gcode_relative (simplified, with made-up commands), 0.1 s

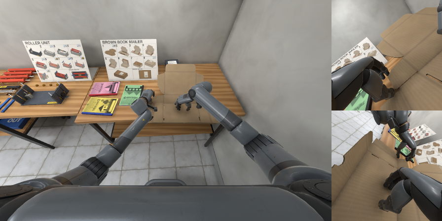R 591 -121 23, 4 -13 -99, 31 94 -11, 38, tips 17 19 123, 26 73 125, 6 75 124, -15 76 121. L 675 101 27, 42 -7 -91, -89 14 -43, 37, tips 18 -22 123, 26 -75 125, 6 -75 125, -15 -75 121. Base. Head 0 54. Camera 122 -1 647, 59 0 -81, 0 -100 0

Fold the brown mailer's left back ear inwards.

T1 G91 G1 X-0.1 Y-0.2 Z-1.3 A0.0 B0.0 C0.0 S38.9
T2 G91 G1 X2.5 Y2.1 Z10.0 A0.2 B1.6 C0.0 S42.9
T2 M100 (thumb) -0.4 1.3 0.2
